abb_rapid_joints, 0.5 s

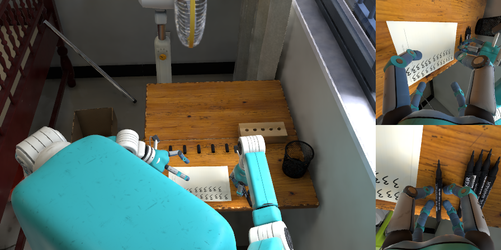R joints 51 0 -33 66 27 -102 126, 489 -32 677, 0 0 -100, 17 -98 0, 29, tips 0 -21 123, 21 0 123, 0 21 123, -21 0 123. L joints 6 38 -28 134 38 -65 -137, 365 146 739, 45 -56 -70, 86 6 51, 80, tips 0 47 123, 47 0 123, 0 -47 123, -47 0 123. Torso joints 344. Base. Camera -204 -347 1773, 53 43 -73, 62 -78 0
T_ROB_R: MoveAbsJ [50.7,0.1,-33.1,66.2,27.5,-101.7,125.6], vmax, fine, tool0;
T_ROB_R: g_MoveTo 29.0;
T_ROB_R: Set_thumb [0.0,-21.1,123.2];
T_ROB_R: Set_index [21.0,0.0,123.0];
T_ROB_R: Set_middle [0.0,21.3,123.1];
T_ROB_R: Set_ring [-21.1,0.0,123.2];
T_ROB_L: MoveAbsJ [5.8,38.2,-27.6,134.0,38.1,-65.4,-136.9], vmax, fine, tool0;
T_ROB_L: g_MoveTo 79.9;
T_ROB_L: Set_thumb [0.0,46.6,123.0];
T_ROB_L: Set_index [46.8,0.0,122.8];
T_ROB_L: Set_middle [0.0,-46.8,122.8];
T_ROB_L: Set_ring [-46.8,0.0,122.8];
Set_torso [343.7];
Set_base [0.0,0.0,0.0];

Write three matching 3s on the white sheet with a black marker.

T_ROB_R: MoveAbsJ [50.6,0.0,-33.1,65.9,27.4,-101.3,125.5], vmax, fine, tool0;
T_ROB_R: g_MoveTo 4.5;
T_ROB_R: Set_thumb [0.0,-13.4,123.3];
T_ROB_R: Set_index [13.9,0.0,123.1];
T_ROB_R: Set_middle [0.0,14.0,123.2];
T_ROB_R: Set_ring [-14.1,0.0,123.2];
T_ROB_L: MoveAbsJ [5.9,38.1,-27.5,133.9,38.2,-65.4,-136.9], vmax, fine, tool0;
T_ROB_L: g_MoveTo 80.2;
T_ROB_L: Set_thumb [0.0,46.8,122.7];
T_ROB_L: Set_index [47.0,0.0,122.8];
T_ROB_L: Set_middle [0.0,-47.0,122.8];
T_ROB_L: Set_ring [-47.0,0.0,122.8];
